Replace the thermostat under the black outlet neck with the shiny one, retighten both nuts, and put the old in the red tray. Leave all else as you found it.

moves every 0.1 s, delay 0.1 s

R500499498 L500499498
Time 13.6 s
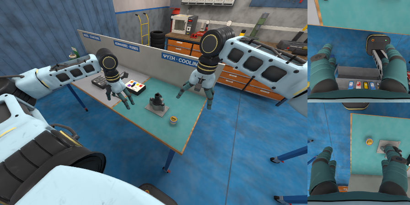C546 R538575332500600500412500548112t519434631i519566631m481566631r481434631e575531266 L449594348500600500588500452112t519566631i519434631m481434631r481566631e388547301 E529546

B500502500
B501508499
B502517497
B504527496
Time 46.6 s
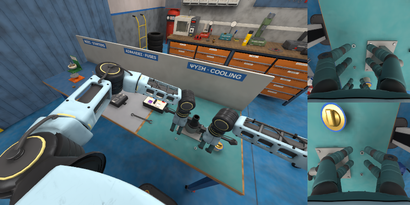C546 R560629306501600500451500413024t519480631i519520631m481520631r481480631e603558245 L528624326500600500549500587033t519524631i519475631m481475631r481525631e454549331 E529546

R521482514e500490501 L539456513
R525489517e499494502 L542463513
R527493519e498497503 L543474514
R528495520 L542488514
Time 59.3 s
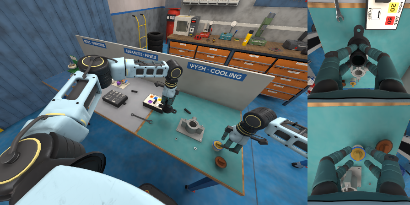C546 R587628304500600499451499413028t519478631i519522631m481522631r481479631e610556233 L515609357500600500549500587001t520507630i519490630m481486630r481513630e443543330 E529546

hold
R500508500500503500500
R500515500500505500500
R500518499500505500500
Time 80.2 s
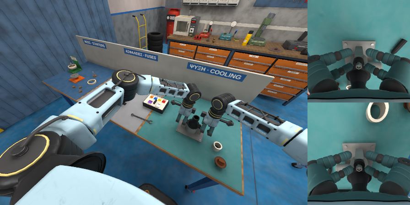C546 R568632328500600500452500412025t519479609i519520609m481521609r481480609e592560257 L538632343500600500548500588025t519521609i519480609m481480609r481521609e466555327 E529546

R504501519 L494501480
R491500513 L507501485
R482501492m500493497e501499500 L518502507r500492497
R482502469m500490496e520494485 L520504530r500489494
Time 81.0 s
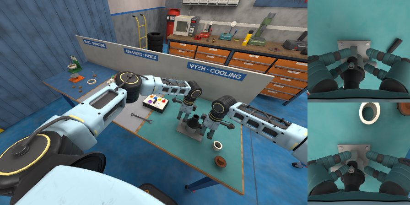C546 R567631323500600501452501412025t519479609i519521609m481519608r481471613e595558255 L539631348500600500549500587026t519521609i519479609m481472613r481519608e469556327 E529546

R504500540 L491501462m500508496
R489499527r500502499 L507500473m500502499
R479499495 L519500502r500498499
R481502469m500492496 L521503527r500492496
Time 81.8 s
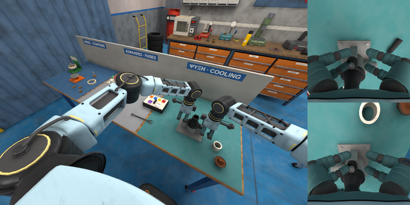C546 R567631323500600501451501413025t519479609i519521609m481520608r481473612e595559255 L539631348500600500549500587026t519521609i519479609m481472612r481520608e469557327 E529546

R504500541r500506497 L491501463m500507497
R488499527r500502499e472502522 L507500474m500502499
R480499494m500493497e498497503 L519500502
R482501468m500490495r500499501e520494484 L522502526r500492497
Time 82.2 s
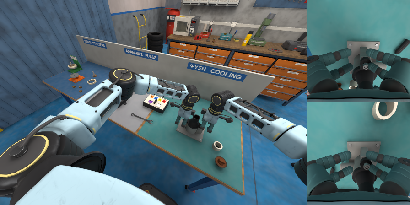C546 R568631333500600499452499412025t519479609i519521609m481529613r481480608e590560260 L538631340501600501548499588026t519521609i519479609m481480609r481528612e465554328 E529546

R496500459m500491495e529495476 L508501536m500499500r500493497
R509499470m500497499e523495479 L492499524r500498499
R519500502m500501500 L478499496m500506498
R517502530m500502501r500508496 L476501472m500509496r500501500
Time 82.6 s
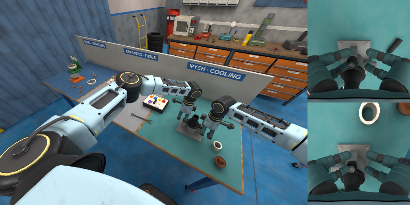C546 R567631323500600501451501413025t519479609i519521609m481519608r481473612e595558255 L539631348500600500549500587026t519521609i519479609m481472612r481520609e469556327 E529546

R504501541r500506497 L491501463m500507497
R489499527r500502499 L507500473m500502499
R479499495 L519500502e525505492
R481502469m500492497r500499501 L522503527m500499500r500492496e532509488
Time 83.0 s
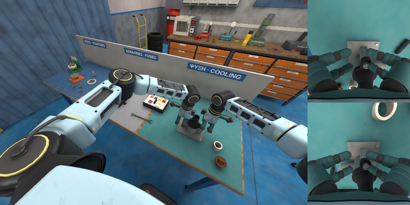C546 R569631332499600499452499412025t519479609i519521609m481528612r481480608e590560260 L537631340501600501548498588026t519521609i519479609m481480609r481528612e464554329 E529546

R495500459m500494498 L508501537r500493497e519507493
R510499469m500498499 L492498524r500497499e498500500
R519499502 L478499496m500506498r500500501
R517501531m500501500r500510495 L476502472m500509496r500501501
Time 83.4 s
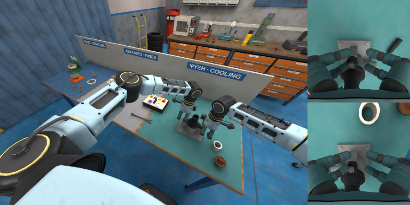C546 R567631323500600501451501413025t519479609i519521609m481520609r481471613e595558255 L539631348500600500549500587026t519521609i519479609m481472612r481520608e469556327 E529546

R504500541 L490501463m500508497
R488499527r500502499 L507500473m500502499
R478499494e498498502 L519500502
R479502471m500492496r500499500e517495486 L521502528m500499500r500490495
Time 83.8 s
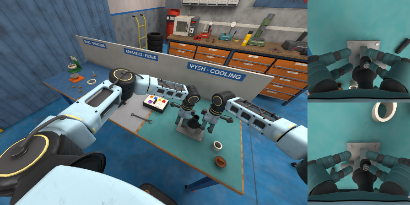C546 R568631333499600500453500412025t519479609i519521609m481527612r481480609e590560260 L538631340501600501548499588026t519521609i519479609m481480609r481529613e464554329 E529546

R494501460m500493497e529492476 L506501538r500491495
R509499470m500498499 L491499524r500497498
R519500501 L478500495r500500501
R518502530m500501501r500509496 L477501472m500509496r500501501e473491509
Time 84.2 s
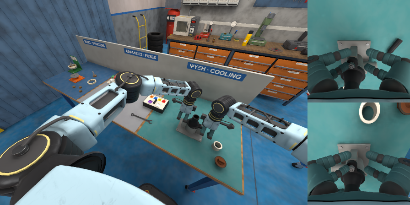C546 R567631323500600501451501413025t519479609i519521609m481520608r481473612e595558255 L539631348500600500549500587026t519521609i519479609m481472612r481520608e469556327 E529546

R505501540r500506497 L491501463m500507497
R489499527r500502499 L507499474m500502499
R478499495 L519500502
R480502470m500492496r500499501 L521502528m500499500r500490495
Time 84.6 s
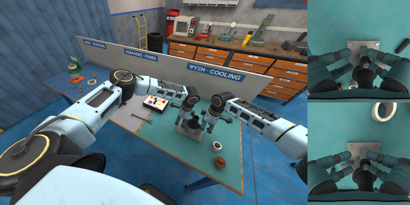C546 R568632333499600500452499412025t519479609i519521609m481527612r481480608e589560260 L538632340501600501548499588026t519521609i519479609m481480609r481529613e464555329 E529546

R494501460m500494497 L507501537r500491495
R509499470 L491499524r500497498
R519500502m500500501 L478500496r500501500e480496509
R519502529m500501501r500508496 L477501472m500509496e474492510
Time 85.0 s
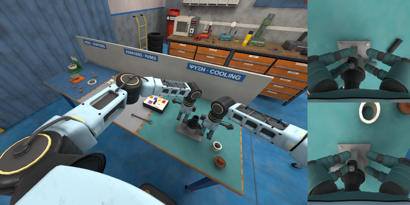C546 R567632323500600501451501413025t519479609i519521609m481520608r481473612e595559255 L539632348500600500549500587026t519521609i519479609m481472612r481520608e469558327 E529546

R505501540r500506497 L491501462e488493505
R489499527r500502499 L507499473m500502499
R479499495e498497502 L519500502r500495499
R480501470m500490495r500499501e519494484 L522502527r500491496
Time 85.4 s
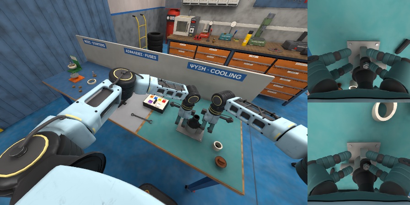C546 R568631332499600499452499412025t519479609i519521609m481529613r481480608e590560260 L538631340501600501548499588026t519521609i519479609m481480609r481529613e464554329 E529546

R495500460m500491495e528492477 L508501537r500491496
R510499470m500497498 L491499525r500497498
R519500502m500501500 L478499496r500500499
R518502531m500502501r500510495 L476502472m500509496r500501501
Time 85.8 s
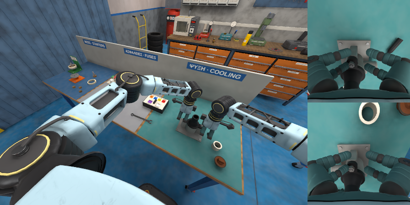C546 R567631323500600501451501413025t519479609i519521609m481519608r481471613e595558256 L539631348500600500549500587026t519521609i519479609m481472612r481520608e469556327 E529546

R504500541 L491501463m500507497r500501501
R488498527r500502499 L507500473m500502499
R478498495 L518500502
R480501470m500490495e519495485 L521502528m500499500r500490495
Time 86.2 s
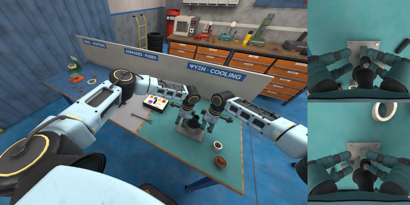C546 R568631333499600499452499412025t519479609i519521609m481529613r481480609e589560260 L538631340501600501548499588026t519521609i519479609m481480609r481529613e464555329 E529546

R495501460m500492496 L508501537r500491495e519506493
R509499468m500498499 L492499526r500497498
R516498489 L480498508r500501500
R515500508r500510495 L478500495m500509496
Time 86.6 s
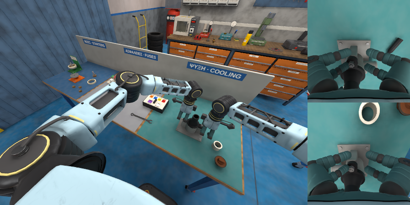C546 R567630323500600501451501413025t519479609i519521609m481520608r481471614e595557255 L539630348500600500549500587026t519521609i519479609m481472612r481520608e469555327 E529546

R509498515r500509495 L485499489m500509496r500501501
R504498510r500502498 L492499491m500504498
Rr500499500 Lm500501500
Lm500499501
